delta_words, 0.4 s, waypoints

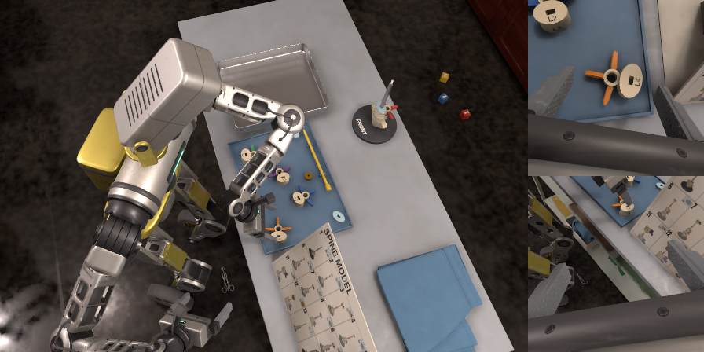R -130 1215 217, 41 60 69, 91 -32 -26, 110. L 40 1390 490, 57 82 2, 3 0 -100, 91. Base. Camera 1477, 1 91 42, 100 -1 0

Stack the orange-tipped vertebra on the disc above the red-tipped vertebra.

L right 21 down 63 B500500500
